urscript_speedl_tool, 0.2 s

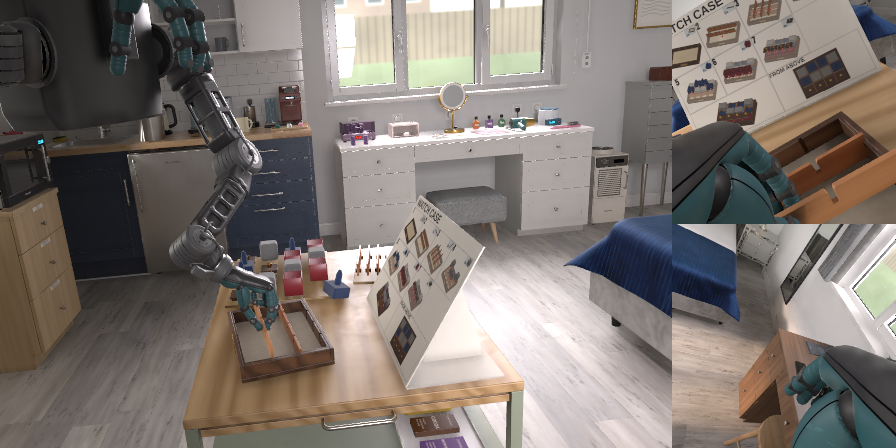R -192 -16 625, 0 100 0, 91 0 -41, 96, tips 15 -12 123, 21 106 124, 4 106 125, -13 107 122. L -193 523 1085, 12 99 -9, -96 9 -28, 1, tips 15 -38 124, 24 -54 125, 6 -54 125, -10 -43 56. Base. Camera 590, -2 28 96, 100 7 0

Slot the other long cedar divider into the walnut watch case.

speedl(in_tool([0.000, 0.000, 0.000, 0.00, 0.00, 0.00]), a=5) # right
rq_move(0) # right
set_thumb([0.000, 0.000, 0.000]) # right
set_index([0.000, 0.000, 0.000]) # right
set_middle([0.000, 0.000, 0.000]) # right
set_ring([0.000, 0.000, 0.000]) # right
speedl(in_tool([-0.003, -0.004, 0.011, -0.01, 0.05, 0.05]), a=5) # left
rq_move(255) # left
set_thumb([0.000, 0.000, 0.000]) # left
set_index([0.000, 0.000, 0.000]) # left
set_middle([0.000, 0.000, 0.000]) # left
set_ring([0.000, 0.000, 0.000]) # left
set_base([0.000, 0.000, 0.00])
